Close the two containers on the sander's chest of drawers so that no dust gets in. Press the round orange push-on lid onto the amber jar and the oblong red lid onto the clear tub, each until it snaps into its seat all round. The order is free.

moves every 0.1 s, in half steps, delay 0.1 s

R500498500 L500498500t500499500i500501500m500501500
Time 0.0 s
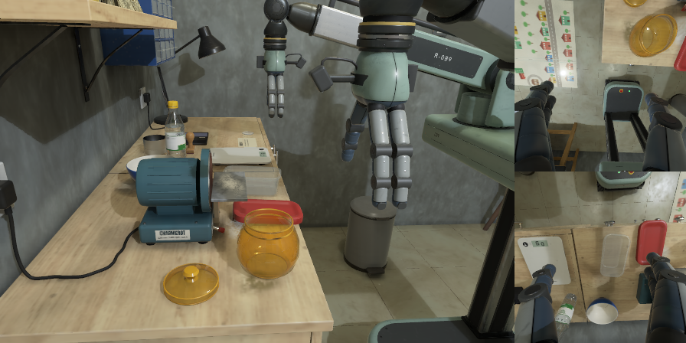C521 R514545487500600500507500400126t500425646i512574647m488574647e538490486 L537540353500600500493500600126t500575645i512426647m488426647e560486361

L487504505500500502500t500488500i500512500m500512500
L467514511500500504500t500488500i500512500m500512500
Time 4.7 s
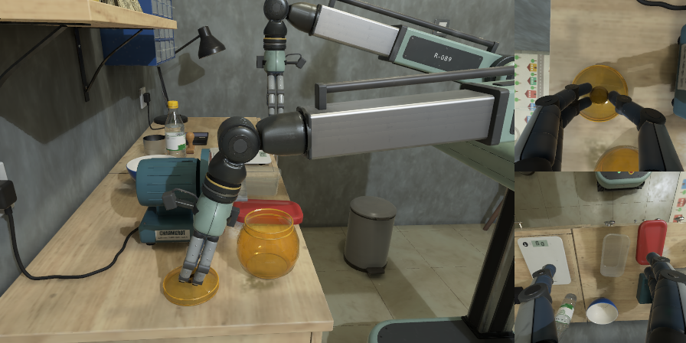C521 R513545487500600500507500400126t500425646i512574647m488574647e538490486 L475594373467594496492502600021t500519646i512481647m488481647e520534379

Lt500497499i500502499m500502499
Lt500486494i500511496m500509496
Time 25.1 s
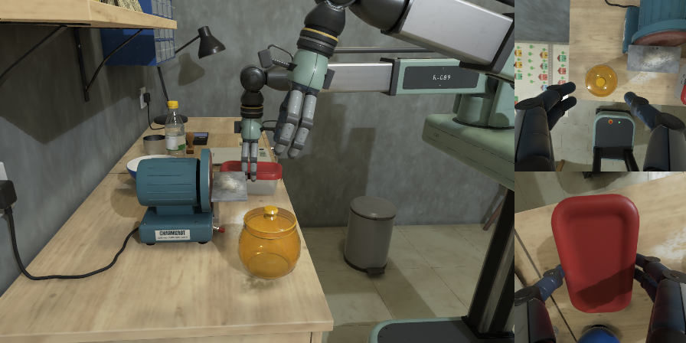C521 R499586473500600501493501400091t500443645i512551646m488551646e524524474 L513541390471595493492505600069t500544645i512457647m488457646e555489395

hold
R500506502
R500514502
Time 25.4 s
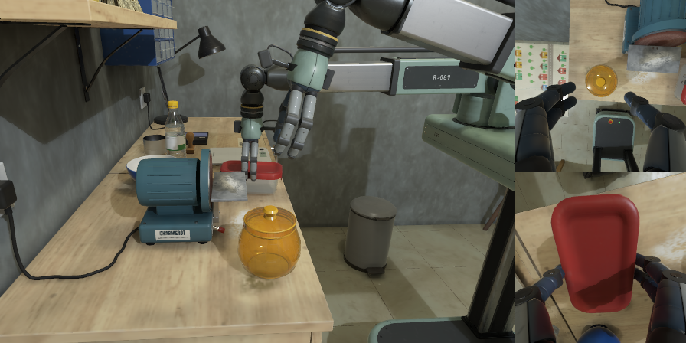C521 R499586473500600501493501400091t500443645i512551646m488551646e524524474 L513541390471595493492505600069t500544645i512457647m488457646e555489395

R500514500
hold
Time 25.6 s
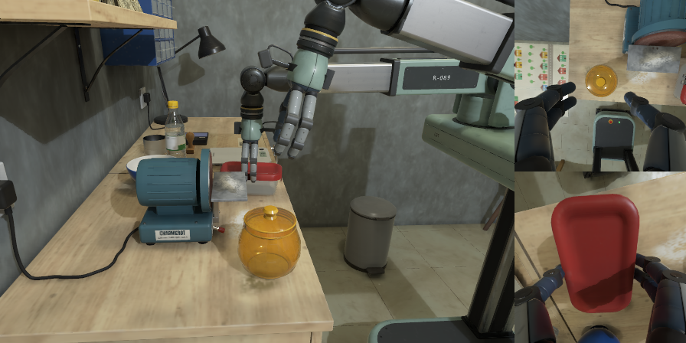C521 R499587473499600501493501400091t500443645i512551646m488551646e524524474 L513541390471595493492505600069t500544645i512457647m488457646e555489395

hold
hold
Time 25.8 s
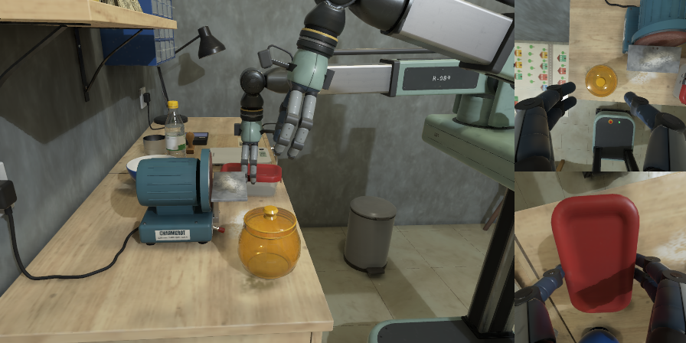C521 R499588473499600501493501400091t500443645i512551646m488551646e524525474 L513541390471595493492505600069t500544645i512457647m488457646e555489395

hold
Rt500519500i500485500m500485500
Rt500501500i500500501m500500501
Rt500498500i500502500m500502500
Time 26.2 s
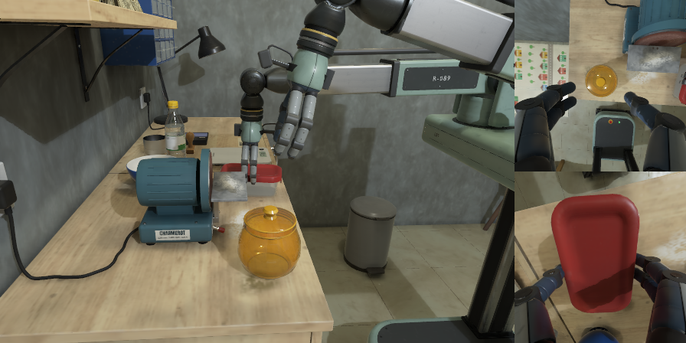C521 R499588473499600501493501400093t500443644i512552646m488553646e524525474 L513541390471595493492505600069t500544645i512457647m488457646e555489395

Rt500496500i500504500m500504500
Rt500492500i500509500m500509500
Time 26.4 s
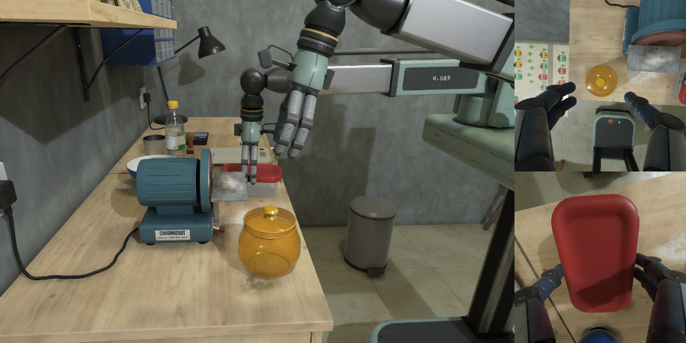C521 R499588473499600501493501400096t500441644i512554647m488554647e524525474 L513541390471595493492505600069t500544645i512457647m488457646e555489395

Rt500480499i500521500m500521500
R500500500t500487501i500516500m500516500
